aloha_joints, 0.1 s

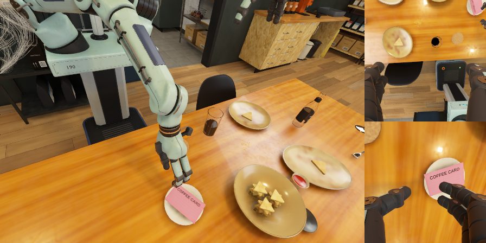R joints -31 81 -36 53 4 52 -7, 792 12 848, 23 1 -97, 97 6 23, 53, tips 0 -39 176, 15 36 178, -15 36 178. L joints -3 25 -12 63 -50 109 46, 611 404 1268, 0 0 -100, 0 -100 0, 152, tips 0 92 177, 15 -91 178, -15 -91 178. Torso joints 574. Camera 1024 -175 1383, -56 45 -69, 52 84 13
[-0.052, 0.433, -0.215, 1.098, -0.871, 1.908, 0.807, 1.00, 0.000, 0.092, 0.177, 0.015, -0.091, 0.178, -0.015, -0.091, 0.178, -0.542, 1.413, -0.628, 0.933, 0.076, 0.907, -0.114, 0.35, 0.000, -0.039, 0.176, 0.015, 0.036, 0.178, -0.015, 0.036, 0.178, 0.574]

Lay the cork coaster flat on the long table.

[-0.052, 0.432, -0.215, 1.098, -0.871, 1.909, 0.807, 1.00, 0.000, 0.092, 0.177, 0.015, -0.091, 0.178, -0.015, -0.091, 0.178, -0.536, 1.418, -0.631, 0.897, 0.057, 0.966, -0.126, 0.46, 0.000, -0.047, 0.176, 0.015, 0.045, 0.178, -0.015, 0.045, 0.178, 0.574]
